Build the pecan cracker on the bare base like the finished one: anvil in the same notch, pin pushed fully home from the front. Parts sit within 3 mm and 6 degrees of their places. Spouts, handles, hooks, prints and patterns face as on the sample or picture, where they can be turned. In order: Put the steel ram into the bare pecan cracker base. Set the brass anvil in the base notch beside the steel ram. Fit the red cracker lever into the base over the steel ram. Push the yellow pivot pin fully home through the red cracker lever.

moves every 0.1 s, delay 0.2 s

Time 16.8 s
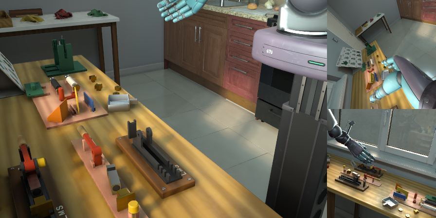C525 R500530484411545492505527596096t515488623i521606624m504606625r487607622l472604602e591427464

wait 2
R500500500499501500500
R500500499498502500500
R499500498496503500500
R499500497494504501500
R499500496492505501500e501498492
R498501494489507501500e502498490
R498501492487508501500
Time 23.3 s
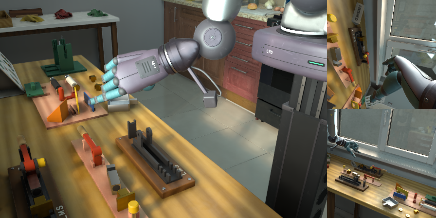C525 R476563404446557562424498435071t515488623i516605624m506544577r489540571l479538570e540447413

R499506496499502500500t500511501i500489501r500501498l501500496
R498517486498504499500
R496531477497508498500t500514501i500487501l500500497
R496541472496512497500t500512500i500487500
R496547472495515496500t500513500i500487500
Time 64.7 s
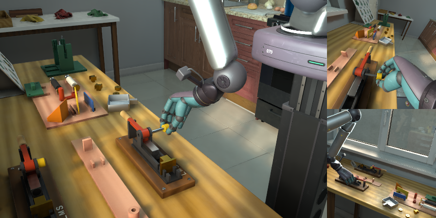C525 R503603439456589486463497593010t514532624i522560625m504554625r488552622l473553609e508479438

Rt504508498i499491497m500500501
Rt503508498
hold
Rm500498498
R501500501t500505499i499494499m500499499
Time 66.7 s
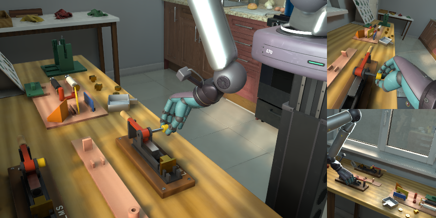C525 R503603439456589486462497593011t516531625i521560625m504552625r488551622l473552609e508480438

R496499497t501511497m500498499
R496499497t502513497i499489496m500497499
Rt502514496i499488496
hold
hold
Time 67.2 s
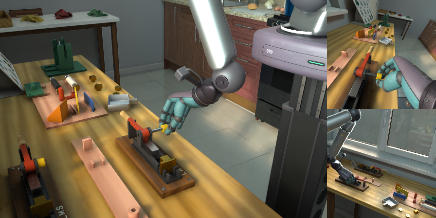C525 R502603439457589486463496593010t515531624i521560626m504553625r488551622l473552609e508479438

R497500497m500496498
R495500496
R494500495
R493499495
R494499496
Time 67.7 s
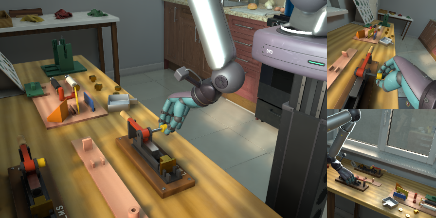C525 R502603439457589486463496593010t514532624i521560626m503553626r488551622l473552609e508479438

hold
hold
hold
R496500496
R494500495
R491499494
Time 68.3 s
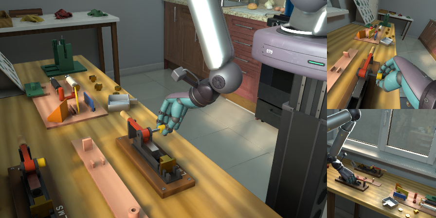C525 R500603438457589486463496593010t514532624i521560626m503553625r488551622l473552609e509478437

R489499493t504513496i500487495
R487499492e501498502
R486499491
R487499491
R487499491
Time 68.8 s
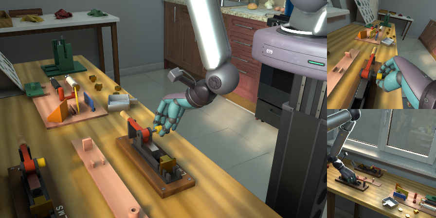C525 R498603437457589486463496593010t514532624i522560626m503553625r488551622l473552609e509478437

R488499492
R490499493
R492499494
R494499495
hold
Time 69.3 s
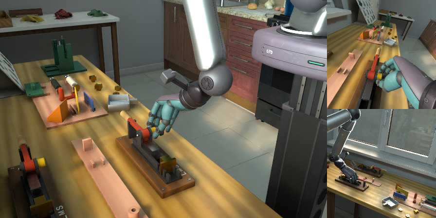C525 R494603435457589486463496593010t514532624i522560625m503553625r488551622l473552609e509477437

hold
R496500497t503507498i499494498m500499499
R498499498t501500500i500499500m500499500
R499500498t500498500i500502500m500502500r500502500l500502500
R500500499t500496500i501504500m500504500r500505500l500505500
R501500500t501490500i500510500m500516500r500518501l500516500
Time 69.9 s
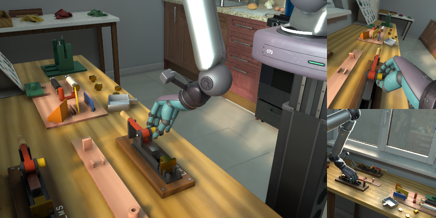C525 R494603434457589486463497593012t514531624i521561626m503554626r488551622l473552609e509477437

R503499501t501479500i500518499m499532500r500528501l499525501
R510498506t501479500i499526499m501527499r500530500l499526501
R518495511t500486500i500516500l500519500
R526483515t500494500i500507500l502509499
R529469517l501505499
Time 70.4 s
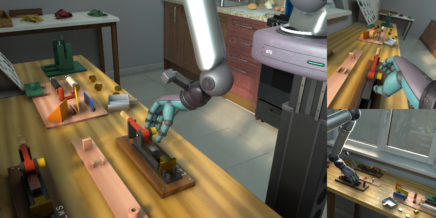C525 R495602435456589486462497593060t515510624i521585625m503585625r487582623l471581611e509477437

R525460515l500504499
R518458510
R510466506l500501500e523463510
R505475502
R502486501
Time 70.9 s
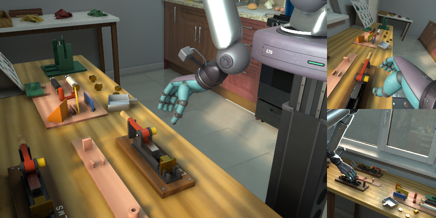C525 R504590440456589486462497593066t515506624i521587625m504587625r487587622l472589609e514467440

hold
hold
hold
hold
hold
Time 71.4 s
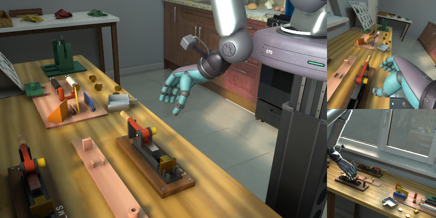C525 R505585440456589486462497593066t515506624i521587625m504587625r487587622l472589609e519459442

hold
hold
hold
hold
hold
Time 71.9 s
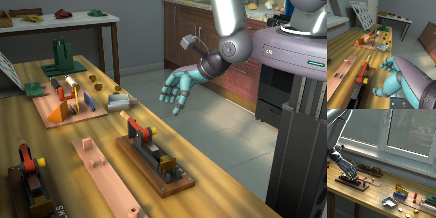C525 R505585440456589486462497593066t515506624i521587625m504587625r487587622l472589609e519459442

hold
hold
hold
hold
hold
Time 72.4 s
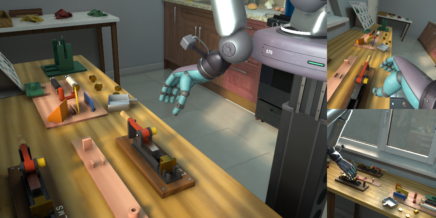C525 R505585440456589486462497593066t515506624i521587625m504587625r487587622l472589609e519459442

done
